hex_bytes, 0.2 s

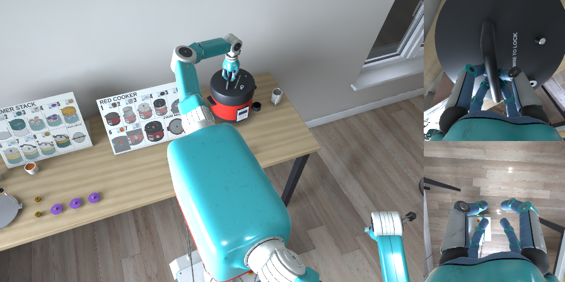R 560 1026 365, 40 90 17, -32 31 -90, 36, tips 0 -25 123, 24 0 123, 0 25 123, -25 0 123. L 90 1106 1219, 0 100 0, 94 0 34, 0, tips 0 5 121, 8 0 118, 0 -6 118, -7 0 122. Base. Camera 1356, -1 80 59, 100 1 0

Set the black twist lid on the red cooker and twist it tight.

800800800800800800B6A8008008008008008008008008008008008007F681C86B800800800BEF80089C8268A780083380074583C702800842800800800
